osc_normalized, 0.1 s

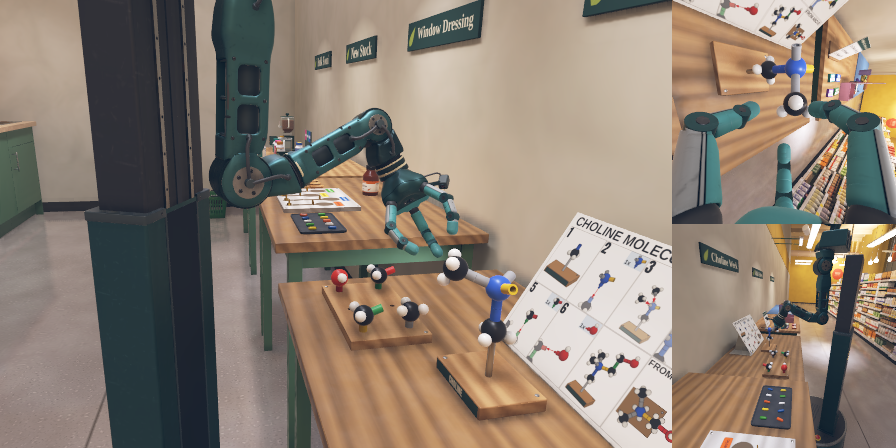R 381 54 238, 50 -60 -62, -19 -78 60, 66, tips 0 -41 152, 36 21 152, -36 21 152. Base. Camera 365 -790 489, -18 95 -26, 98 19 2

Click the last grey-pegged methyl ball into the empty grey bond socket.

[-0.026, 0.050, -0.043, 0.144, 0.072, -0.042, 0.10, 0.000, 0.000, 0.000, 0.000, 0.000, 0.000, 0.000, 0.000, 0.000, 0.000, 0.000, 0.000]
